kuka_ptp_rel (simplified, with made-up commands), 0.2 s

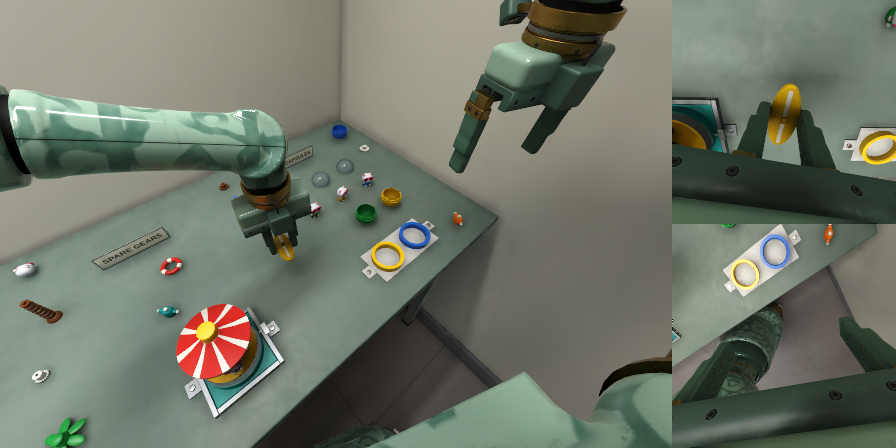R joints 146 72 -108 123 161 -129 98, 382 -327 291, 0 0 -100, 0 -100 0, 110. L joints 115 3 -113 87 129 -82 109, 481 -33 99, -1 0 -100, 13 -99 0, 29. Torso joints 247. Base. Head -20 50. Camera 178 -28 496, 60 -22 -77, -34 -94 0

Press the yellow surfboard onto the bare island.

R: PTP_REL {A1 0.01, A2 -0.31, A3 0.02, A4 0.01, A5 0.03, A6 0.13, A7 0.18}
L: PTP_REL {A1 -0.01, A2 0.26, A3 0.00, A4 0.21, A5 -0.10, A6 0.10, A7 -0.07}
L: GRIP(0.0)
SET_base({forward 0.0, left 8.2, turn_left 2.09})
